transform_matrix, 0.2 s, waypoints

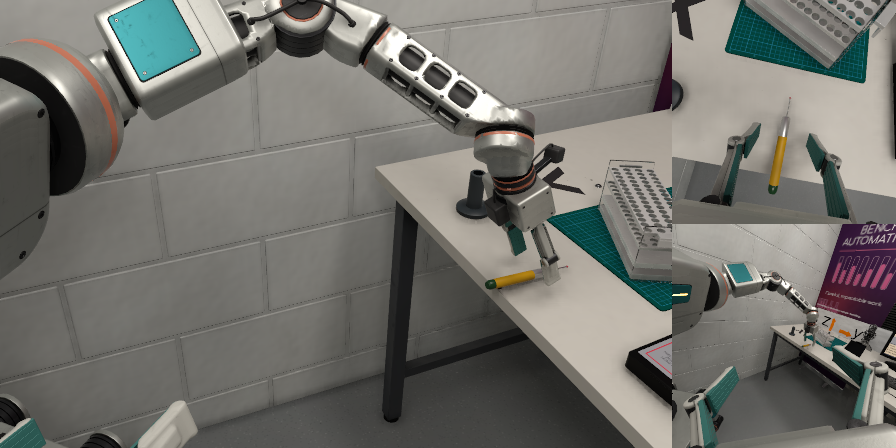R 496 -120 303, 0 98 -17, 90 8 42, 144. L 746 607 42, 27 28 -92, 71 -71 0, 78. Camera 786 -393 716, -31 78 -54, 93 37 1
right matrix: -0.429 0.903 -0.002 0.496 0.155 0.076 0.985 -0.120 0.890 0.422 -0.173 0.303; gripper: 0.144
left matrix: 0.652 0.709 0.268 0.746 0.653 -0.705 0.275 0.607 0.384 -0.005 -0.923 0.042; gripper: 0.078

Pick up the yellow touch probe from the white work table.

right matrix: -0.430 0.903 -0.002 0.495 0.154 0.076 0.985 -0.120 0.889 0.424 -0.172 0.303
left matrix: 0.649 0.708 0.277 0.751 0.651 -0.706 0.279 0.613 0.393 -0.001 -0.920 0.025; gripper: 0.051
